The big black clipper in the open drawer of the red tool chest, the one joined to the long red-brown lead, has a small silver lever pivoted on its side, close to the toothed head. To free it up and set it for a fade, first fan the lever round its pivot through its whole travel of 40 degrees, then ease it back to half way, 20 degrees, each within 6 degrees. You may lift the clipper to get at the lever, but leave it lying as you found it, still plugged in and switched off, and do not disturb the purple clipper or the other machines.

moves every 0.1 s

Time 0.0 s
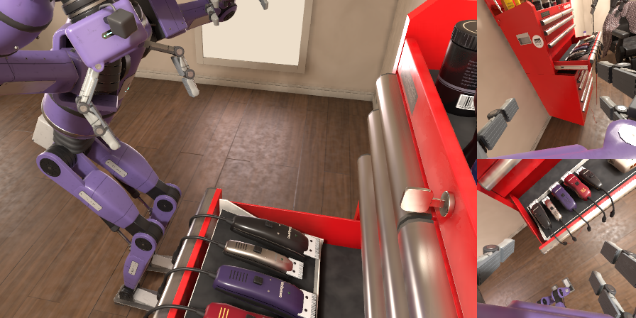C538 R468578379541590486418530452128e375571403 L503580524529529409404506471128e486613647

R500500500500500500494
R504503500499498500500 L500500490501501500500
R509508499498495501486 L500500474502502499500
R512511498497493502500 L501500466503503499500e514456488
R513512498497493501500 L501500467503503500500e529477475
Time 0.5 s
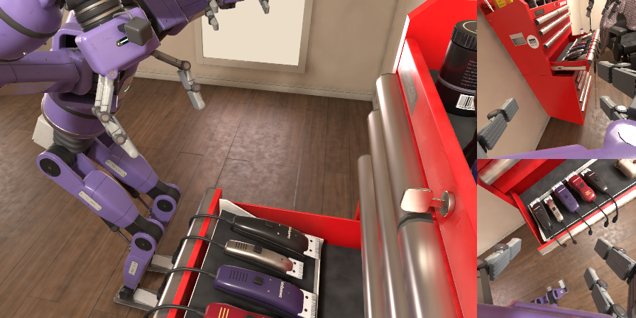C538 R472581378541590486421527445114e377571402 L503580513527532409404508474128e489600645

R512510499498494501500 L501500468503503500500e542496462
R513511500497493501491 L501500464503503499500e546499453
R516514500496491501500 L501500455504504499500
R518516499496490502489 L500500448505504499500
R518516497496490502500 L499500446505504499500
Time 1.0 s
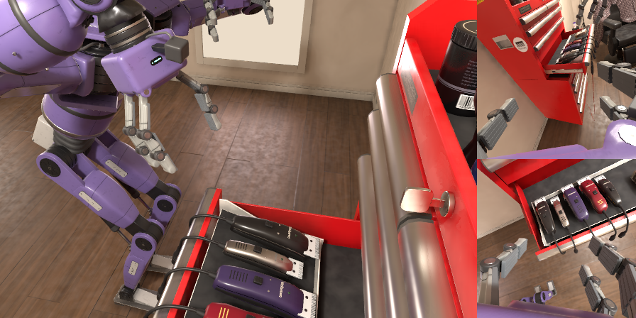C538 R480589378540591487430520431096e382572400 L503580489521539411402511482128e513597618

R519516498496489502490 L500500447505505499500
R518516499496489502500 L500500448505505499500
R519516499496490501491 L500501448505504499500
R518516499496490501500 L500501447505504499500
R518516499496490502491 L500500447505504499500e506486446
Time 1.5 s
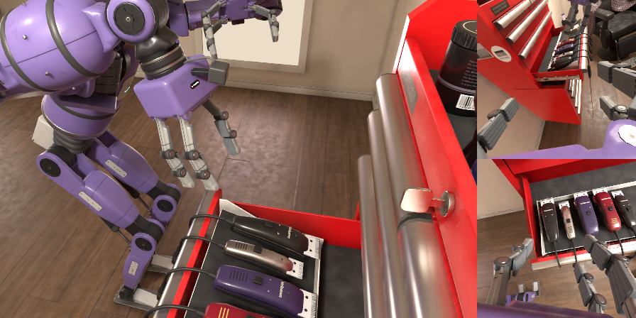C538 R491598377539591488445512417078e389573397 L503581460514548414401514492128e524592584

R519515499496490502500 L500500448505504499500e502485448
R519516499496489501490 L500500448504504499500
R518516499496489501500 L500501447504504499500
R518516499495490502491 L500500447505505499500
R518516499495490502500 L500500448505505499500
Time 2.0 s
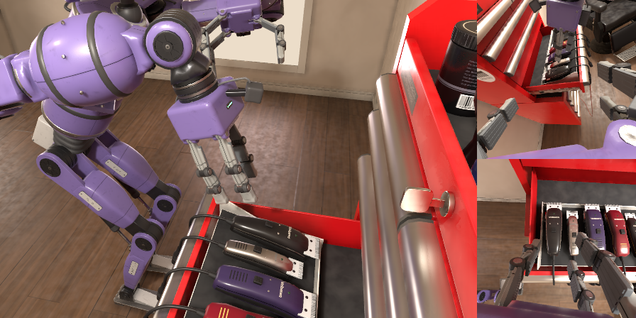C538 R501607376537592488463503407055e397574394 L503581431508557418401516502128e522585556

R517515499496491501494 L501500448504504499500
R514512499497492501500 L501501447504504498500
R510508499498495501500 L500500451504504498500
R504503500499498500500 L499500460503503499500
L500500473
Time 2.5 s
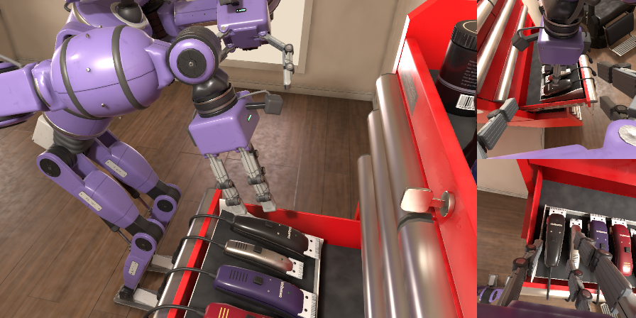C538 R507611375537592488473498404049e403576393 L503581406503563423402517510128e512579530

R499499501 L500500488500500499500
hold
hold
hold
R503510499501500505500
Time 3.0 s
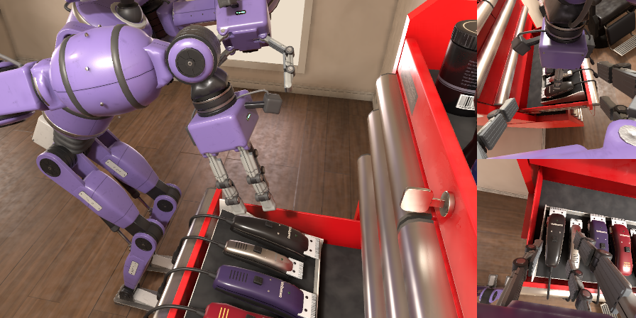C538 R506612376537592488473498404049e402575393 L503581404504563423402518510128e510579527

R506520499502500510500
R509528498503500514500
R509531498503500515500
R507529499502500514500
R505523499502500512500e530508500
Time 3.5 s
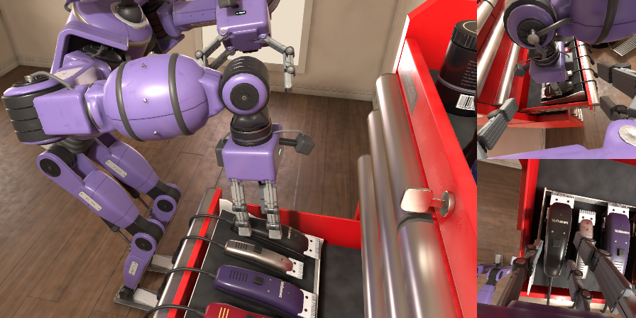C538 R510625375514599493474497404049e419581391 L503581404504563423402518510128e510579528

R503518499502501510500
R502513500501500508500
R500510500500500505500
R501506500500500503460
R500503500499502501460
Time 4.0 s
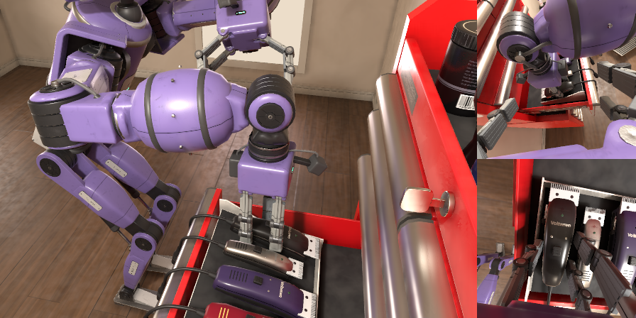C538 R511632374500600496473496404049e429584391 L503581404504563423402518510128e510579528

R501501501499504500460
R500500500
R500500500500501500460
R500500499500500500490
R500500500500500500490
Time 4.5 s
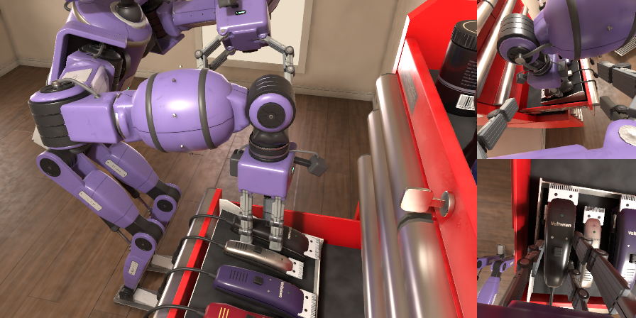C538 R511632375501600495470496405041e429584391 L503581404503563423402518510128e510579528

R500500500499500500490
hold
hold
hold
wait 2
R499495500500500498500
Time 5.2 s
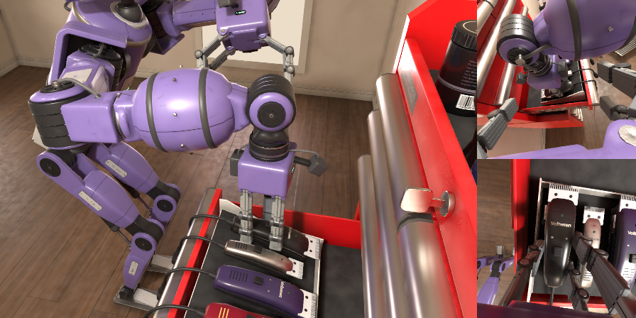C538 R511632375501600494470495405041e429584391 L503581404503563423402518510128e510579528

R498489500499500495500
R495481501498500491500
R491476503498500489500
R485473505501500487500
R481474505504499487500 L499500500
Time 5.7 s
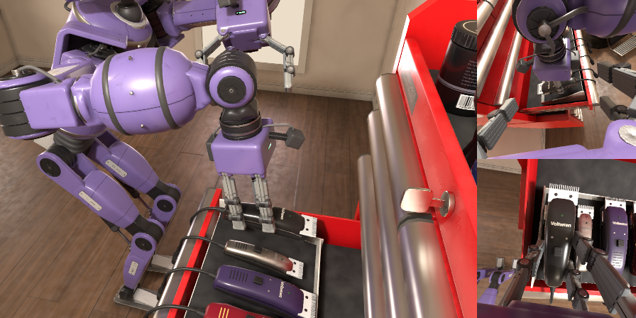C538 R506622376520598493470499405041e415579391 L503581404503563422402518510128e510579528

R477478504509498489500
R475482505513497492500 L500501499
R474484505515497493500 L501504496
R475485504515497493500 L502509491
R477488503515497492500e474499506 L503513487
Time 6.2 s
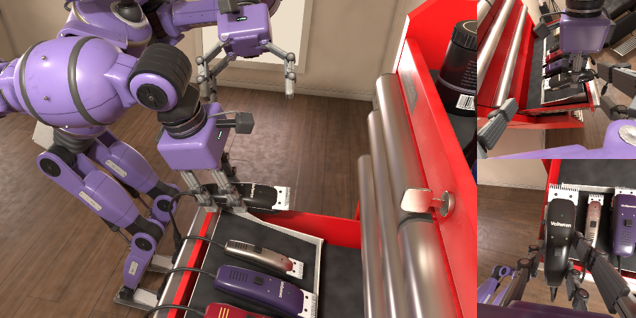C538 R494614379534593515476524406041e395574395 L504583402503563423402518510128e510580526

R479490503515497492500 L503515485
R479491504515497493500 L504515485500500500500
R480491504515497493500 L503514485
R480491504515497492500 L504514486
R480492503515497492500 L503515486
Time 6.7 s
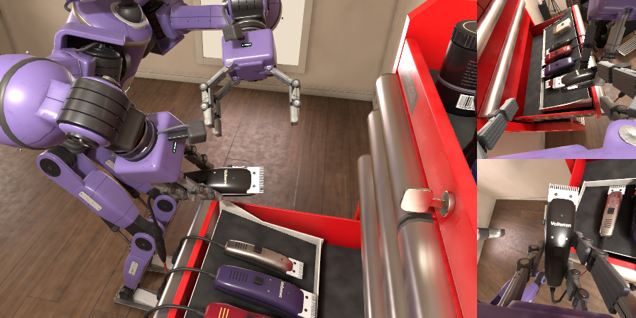C538 R482609381546577545489555417041e384574398 L506592393503563423402517510128e507584520

R483493502512497494500 L503513488
R487494502509498496500 L502510491
R493496502505499498500 L501505496
L500501499
hold
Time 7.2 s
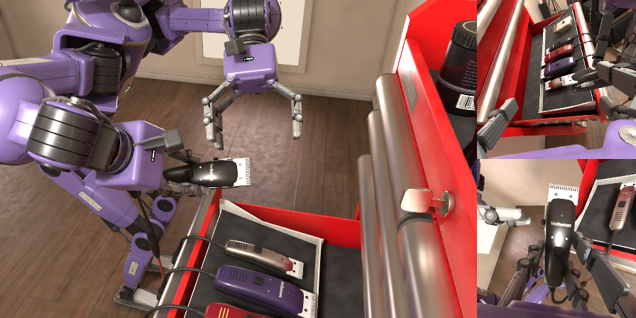C538 R477608382549568554494565424041e380575399 L506596389503563423402518510128e505586516

hold
R499498499501500499500
hold
hold
R500499501
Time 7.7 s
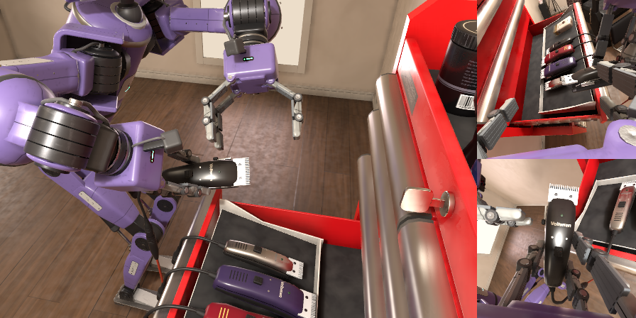C538 R477607382549568555494565424041e380575399 L506596389503563423402518510128e505586516

hold
hold
hold
hold
hold
hold
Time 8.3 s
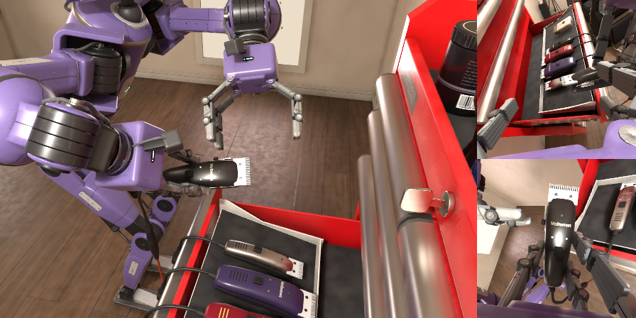C538 R477608382549568555494565424041e380575399 L507596389503563423402518510128e505586517

L498504496
L496508491499500500500
L496509489
L498507490
L498502492
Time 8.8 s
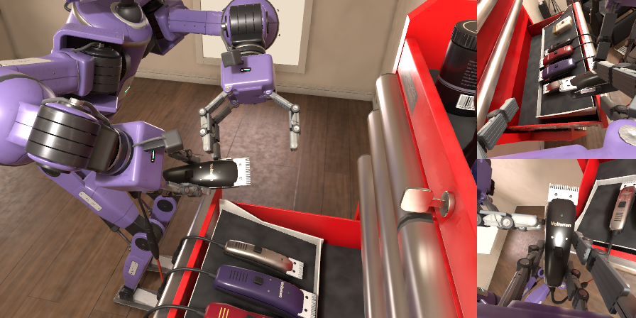C538 R477608382549568555494565424041e380575399 L505599385503563422402517510128e503587513

L498497494
L498494495
L499494495
L499493495
L499493495
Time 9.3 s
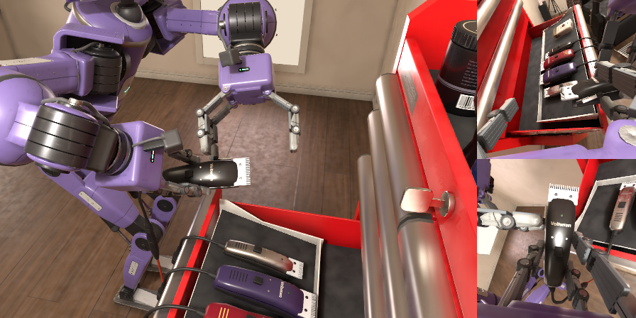C538 R477607382550568555494565424041e380575399 L504597382503563422402518510128e499585510

L501493496
L502494497e495490496
L502496498e497493499
hold
hold
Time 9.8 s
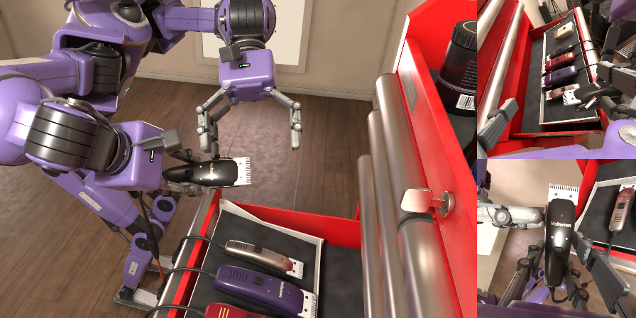C538 R477607381550567554494565425041e380575399 L505595380503563422402518511128e497583508

R499501501
L502500501
L504504505
L508508509
L510510510500499501500
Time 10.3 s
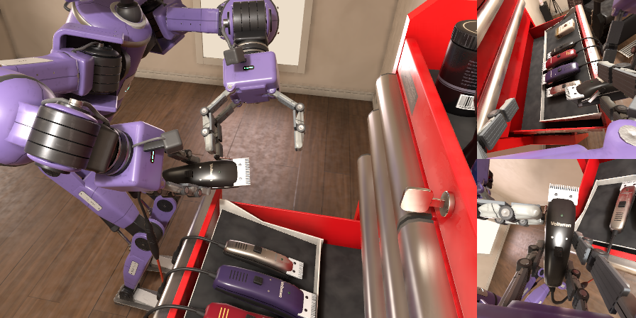C538 R477608382549568555494565424041e380575399 L507597383504562422402518510128e499584510

L507509508
L503507506
L499505505
L497504504
L497504504
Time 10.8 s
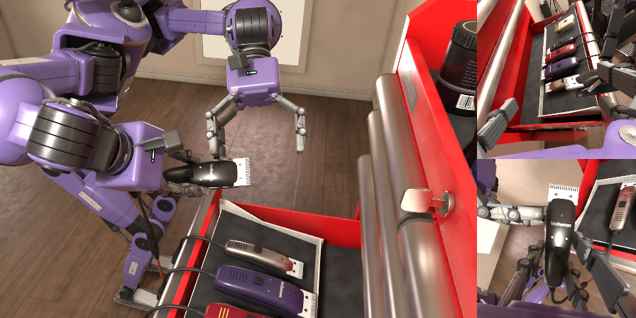C538 R477608382549568555494565424041e380575399 L508600385504562422402517509128e503587514

L497503503
L498502502
hold
L499501501
hold
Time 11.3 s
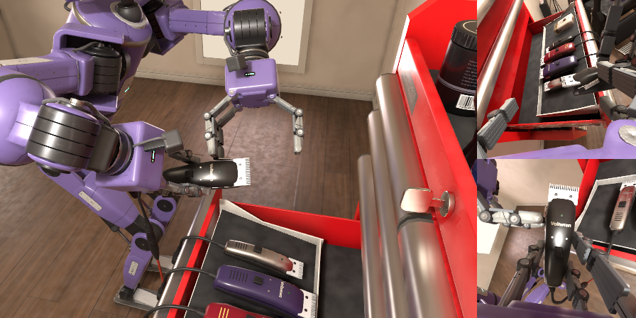C538 R477608382549568555494565424041e380575399 L507601386503562422402517509128e504587515

hold
hold
L499495503
R501499500499500500500 L499490507500500499500
R505500499496501502500 L497485512
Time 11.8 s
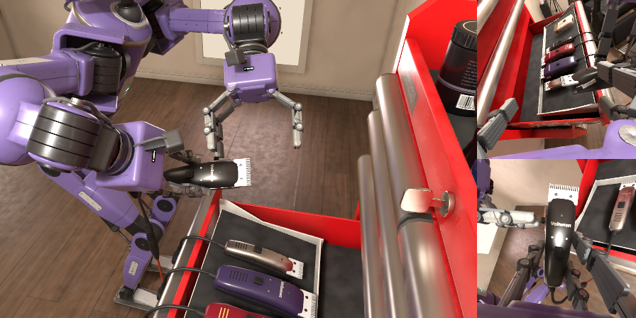C538 R478608381549569553494564423041e380575399 L507598388504562422402518509128e505586516

R511503499492502504500 L495483516
R516505498488502506500e511499496 L493479521
R519506497486502507500e514500495 L492476524
R520505497486503507500 L491475525
R520506497486503507500 L491475524
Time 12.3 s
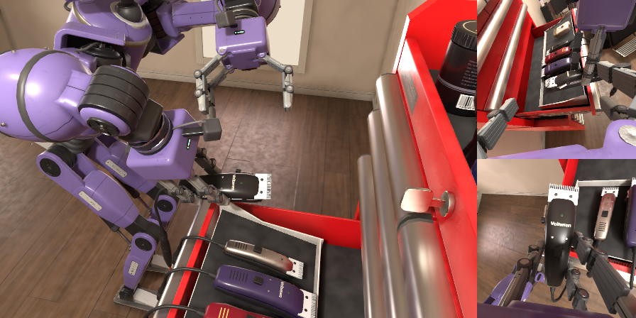C538 R487611380540586532482542411041e387574397 L503586400504562422402518509128e509580525

R520505497485503506500 L491475524
R520506497485503506500 L491476524
R521508497486503507500 L493479521
R523510497486503507500 L495484516
R525512496485503507500 L497492508
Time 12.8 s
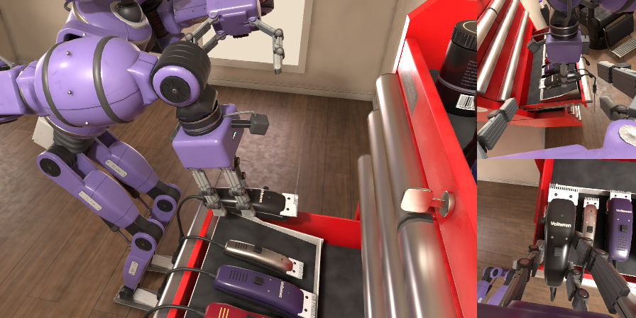C538 R500617378528596505473513405041e400575394 L499575411504562422402518509128e512574533

R525513495486502507500
R523516496490502508500
R518518496494501510500
R513519496498500511500
R510518497501500510500
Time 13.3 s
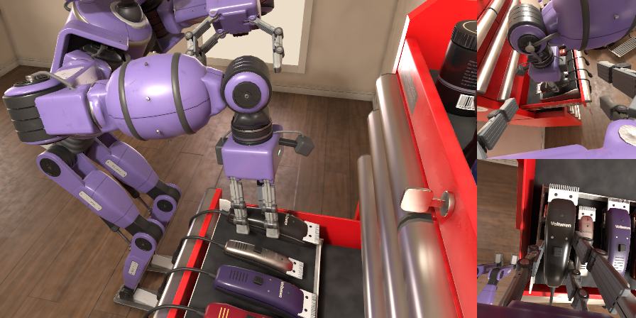C538 R510627375510599492470496405041e420581391 L499575411504562422402518509128e512574534

R506516499502500508500
R504512500501500506500
R502507500500500504500
R501503500500500502500
R500501500
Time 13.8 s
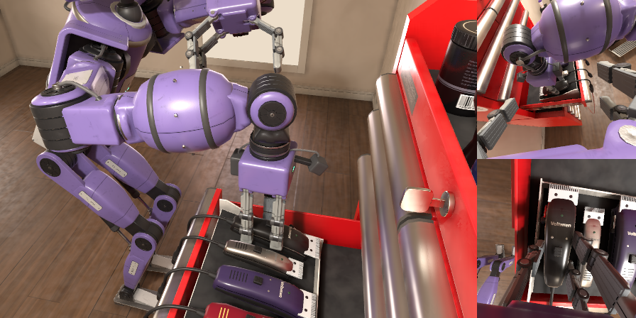C538 R511632375500600494471495405041e429585391 L499575411504562422402518509128e512574534

hold
hold
hold
hold
hold
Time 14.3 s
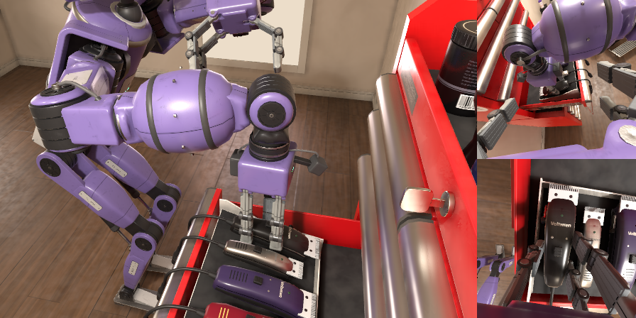C538 R511632375501600494471495405041e429585391 L499575411504562422402518509128e512574534

hold
hold
hold
hold
hold
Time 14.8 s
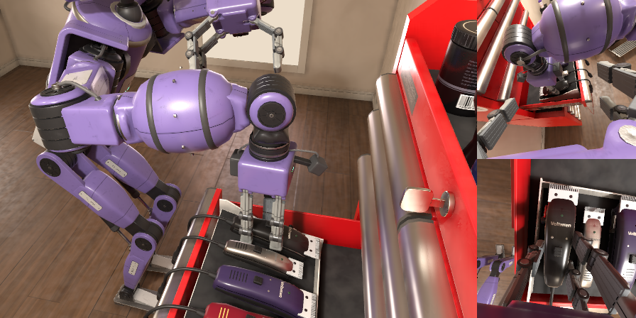C538 R511632375501600494471495405041e429585391 L499575411504562422402518509128e512574534

hold
hold
hold
hold
R500500500500500500510
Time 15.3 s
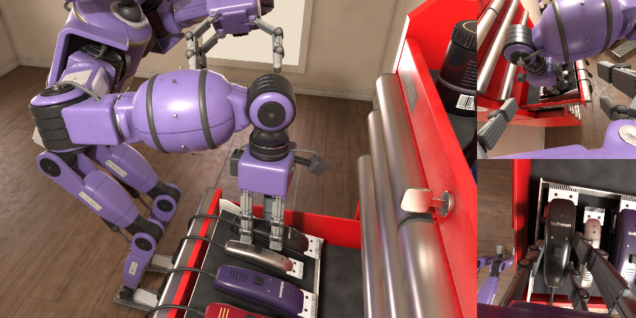C538 R511632375501600494471495405041e429585391 L499575411504562422402518509128e512574534

R500500500500500500507
hold
hold
R500499501500500499500
R499493501499500496500
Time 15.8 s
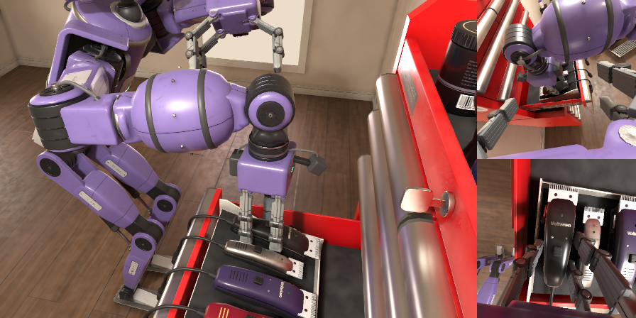C538 R511632375502600494471495405048e428585391 L499575411504562422402518509128e512574534

R497487501498500493500
R494482501498500489500
R491479502498500486507
R488478503497500484500
R486478504497500483534
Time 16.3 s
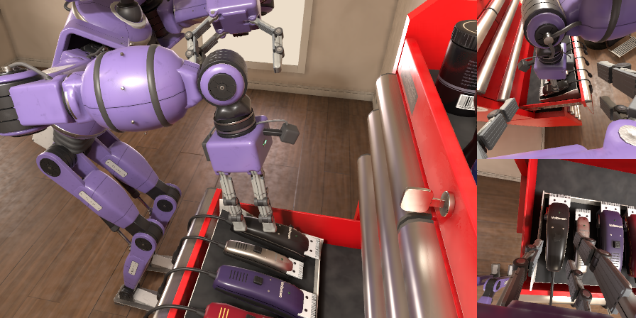C538 R507621376526596488470496405049e411578392 L499575411504562422402518509128e512574534

R483477506497500483500e448484510
R481478508497500483540
R481478508497500483540
R481479507497499484540
R484482506498499486522
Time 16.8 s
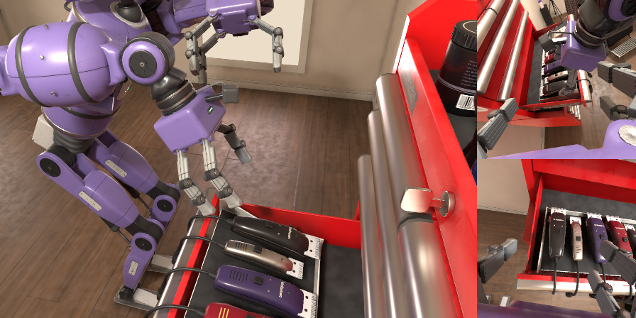C538 R497609380555582482469499405128e382571400 L499575411504562422402518509128e512574534

R489487505499500490500
R495495502
R499499500500500499500
hold
hold
